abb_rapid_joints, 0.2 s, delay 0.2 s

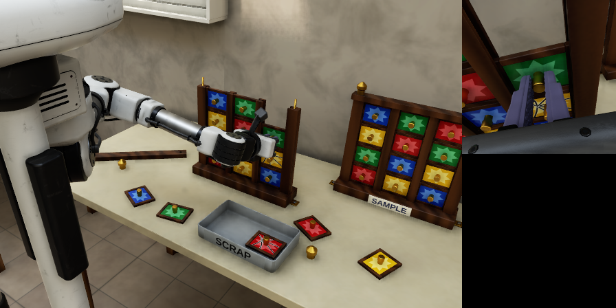R joints -45 85 106 128 -2 -83 82, 797 -120 197, 96 1 -29, 0 -100 0, 14. Torso joints 651. Base. Camera -96 -553 697, 74 46 -49, 54 -84 2
MoveAbsJ [-44.6,85.3,106.4,127.7,-1.9,-82.7,81.9], vmax, fine, tool0;
g_MoveTo 14.3;
Set_torso [650.9];
Set_base [0.0,0.0,0.0];

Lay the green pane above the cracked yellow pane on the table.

MoveAbsJ [-44.9,87.4,102.9,129.0,-5.8,-83.3,83.6], vmax, fine, tool0;
g_MoveTo 0.3;
